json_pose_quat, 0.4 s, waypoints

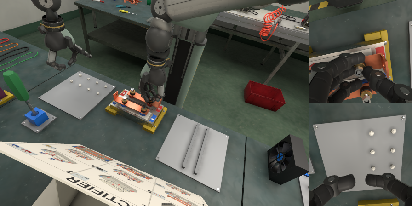R 554 -303 127, 1 0 -100, -100 1 -1, 13, tips 0 -16 129, 23 102 129, 0 14 130, -23 101 130. L 483 40 87, -1 2 -100, 29 96 1, 9, tips 0 12 145, 23 -3 144, 0 -15 146, -23 -3 144. Base. Camera 903 199 517, -66 -23 -72, -44 89 12
{"right": {"position": [0.554, -0.303, 0.127], "rotation": [0.002, -0.702, 0.712, -0.003], "gripper": 0.013, "thumb": [0.000, -0.016, 0.129], "index": [0.023, 0.102, 0.129], "middle": [0.000, 0.014, 0.130], "ring": [-0.023, 0.101, 0.130]}, "left": {"position": [0.483, 0.040, 0.087], "rotation": [0.005, -0.146, -0.989, -0.007], "gripper": 0.009, "thumb": [0.000, 0.012, 0.145], "index": [0.023, -0.003, 0.144], "middle": [0.000, -0.015, 0.146], "ring": [-0.023, -0.003, 0.144]}, "base": [0.000, 0.000, 0.000]}

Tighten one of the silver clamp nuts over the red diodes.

{"right": {"rotation": [0.003, -0.702, 0.712, -0.003], "thumb": [0.000, -0.016, 0.128], "index": [0.023, 0.102, 0.130], "ring": [-0.023, 0.102, 0.129]}, "left": {"position": [0.481, 0.037, 0.088], "rotation": [0.000, -0.592, -0.806, -0.006], "gripper": 0.000, "thumb": [0.000, 0.003, 0.141], "index": [0.023, -0.003, 0.145], "middle": [0.000, -0.010, 0.144]}}
